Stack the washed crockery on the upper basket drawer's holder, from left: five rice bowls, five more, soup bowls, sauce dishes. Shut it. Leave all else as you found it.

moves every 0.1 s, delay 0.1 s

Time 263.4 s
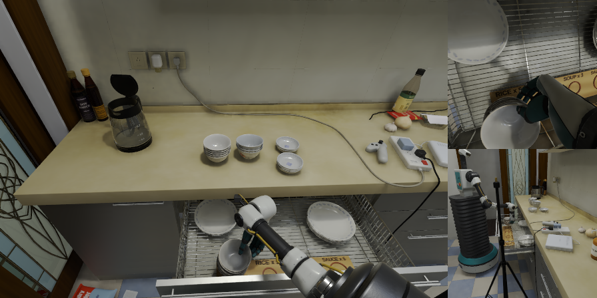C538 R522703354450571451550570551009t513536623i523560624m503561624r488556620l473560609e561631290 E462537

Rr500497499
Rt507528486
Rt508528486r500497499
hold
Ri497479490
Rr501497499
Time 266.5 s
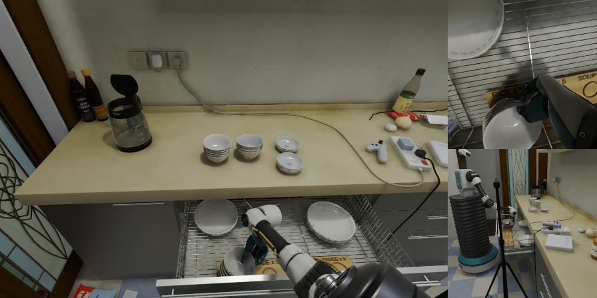C538 R524714352444561445543579544007t512536623i522557624m504560625r487555621l473557609e557630295 E462537

R495496494505500495500i497479490
Rt506532485m500490496
hold
hold
hold
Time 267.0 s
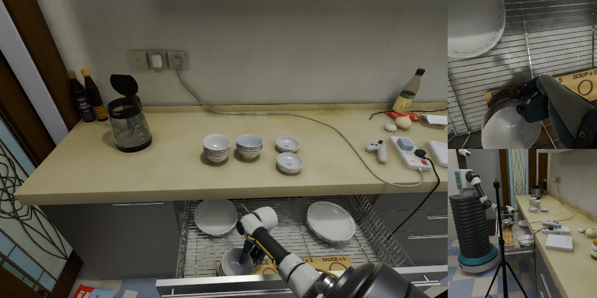C538 R523713351448568449548573549007t513536623i524557625m504559625r488554620l473557609e558632289 E462537

Rt506532485
hold
hold
hold
Rt506532485i495478490
hold
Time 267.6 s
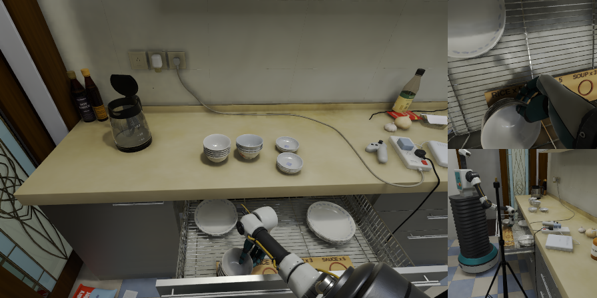C538 R523713351448568449548573549007t514536623i524557625m504559625r488554620l473557609e558632289 E462537

hold
Ri495477489
Rt506532485
Rt506530486r500498499
Rt503515495i498489496m500495498r500499500
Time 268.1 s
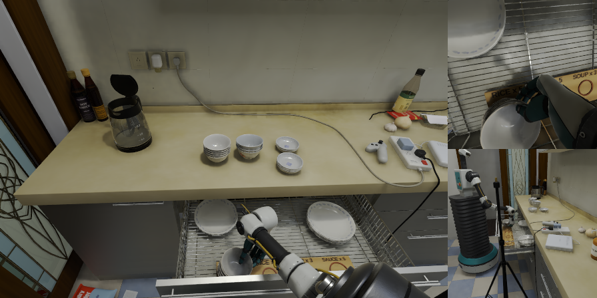C538 R523713351448568449548573549007t514536624i523558625m504559625r488553620l473557609e558632289 E462537

Rt500499500i501500500m500501500r500501500
Rt500498500i501502500m500503500r500503500l500503500
Rt500496500i501504500m500505500r500505500l500505500
Rt501489500i500511500m500511500r500513501l500510500
Rt501486500i500514500m500513500r500511501l499514501
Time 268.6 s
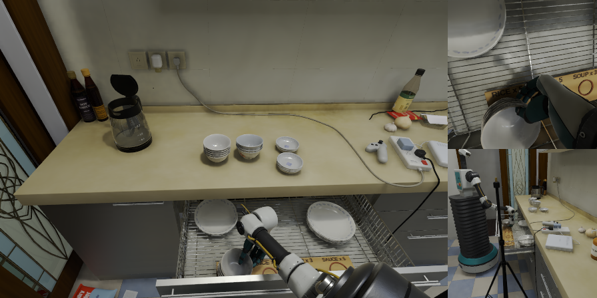C538 R523713351448568449547573549016t514532624i524562625m504563625r488557620l473560609e558632289 E462537

Rt501490500i497511499m500508500r500511501l499512500
Rt500496500i497503500m500502500r500507501l500508500
Rt500501500
Rr500503500l500501500
hold
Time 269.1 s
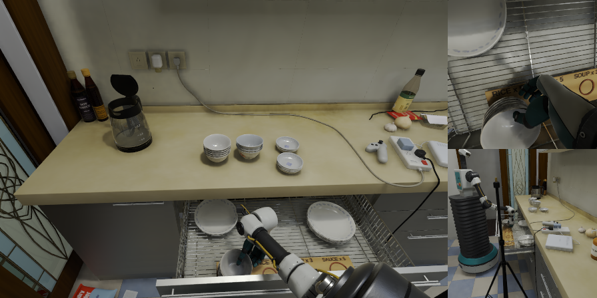C538 R523714350448568448547574549036t515521624i521573625m504572625r488571622l473574609e558632289 E462537

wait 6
R499499500
R499499501
hold
hold
hold
R501498499t500504500i500495500m500496500r500495500l500495500
R502497499
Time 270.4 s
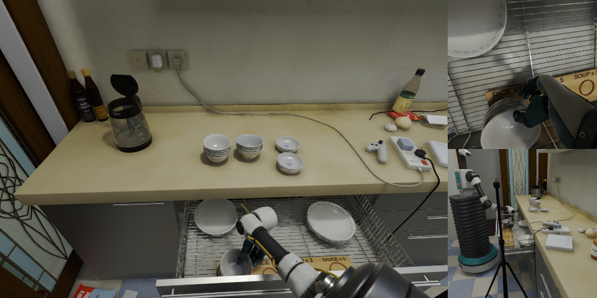C538 R523714351448568448547574549035t515522624i521572626m504572625r488573621l472574609e558632289 E462537

R501497499501500499500t500504500i500494500m500496500l500495500
R500498499t500503500i500494500m500496500r500495500l500495500
Rt500503500i500494500m500496500l500495500
Rt500503501i500494500m500496501r500495500l500495500
Rt500503500i500494499m500496500r500495500l500495500
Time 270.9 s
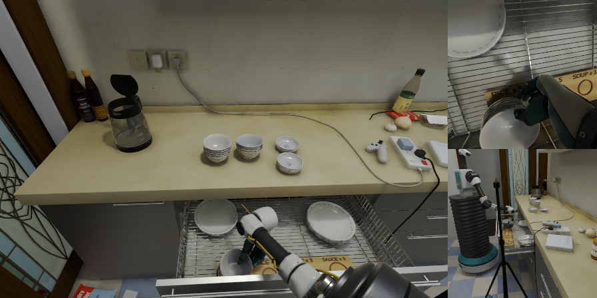C538 R523713351448569449548573549021t515527624i521562626m504565625r488564621l472566609e558632289 E462537

Rt500504500i500498500m500495500r500495500l500495500
Rt500505500m500495500r500495500l500495500
Rt500505500m500495500r500495500l500495500
Rt500503499i499496499m500499499r500496500
Rt501514495i499490497m500496498r500497500
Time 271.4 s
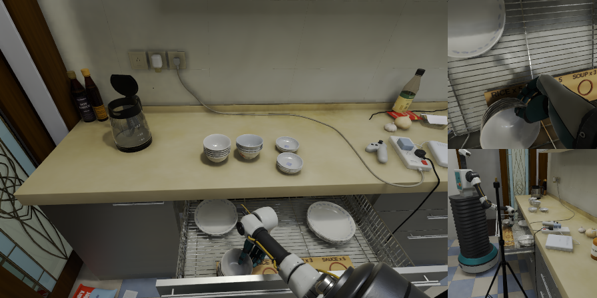C538 R523713351448569449548573549014t515532625i521561626m504560626r488558622l472559609e558632289 E462537

R499497499t503527488i499483493m500493496
R499495499t505536482i499478490m501489495
R500494499t504533483
R502495499t504533483i497476490m501488495r500498500l500498500
R503497498t504533483
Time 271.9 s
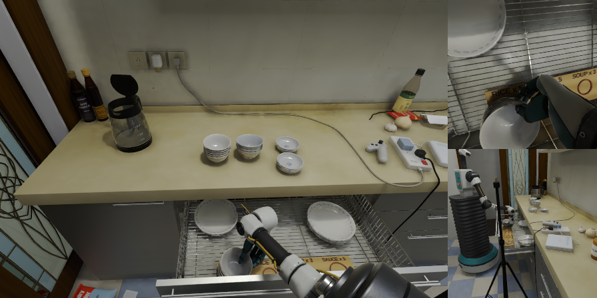C538 R523713350448569449548573549007t516536623i525558625m505560625r488555622l473557609e559632288 E462537

R502499498m500487494
R501500498i498475489
R499501499
hold
Rm500489495
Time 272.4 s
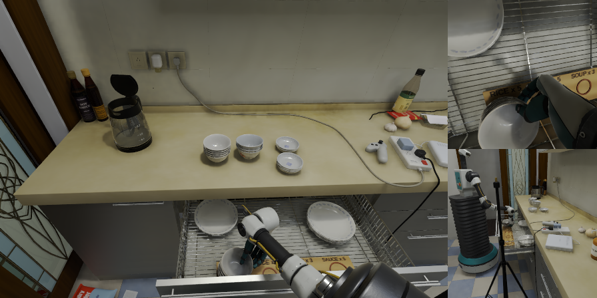C538 R524713350448569449548572550007t515536623i519559626m505559625r488553622l473555609e559632288 E462537

hold
hold
Ri502476489
Rt503523490i502483493m500493497
Rt501506498i500496499m500498499
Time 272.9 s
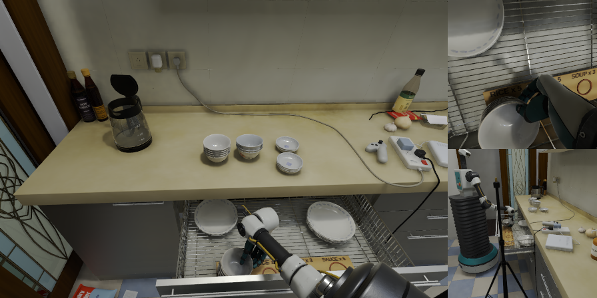C538 R524713350448569449548572550007t515536623i519559626m504559625r488553622l473555609e559632288 E462537

Rt500498500i499502500m500502500r500502500l500502500
Rt500497500i499504500m500504500r500504500l500504500
Rt500494500i499506500m500507500r500509500l500508500
Rt501487500i500512499m500512500r500512500l500512500
Rt501487500i502510499l499513500
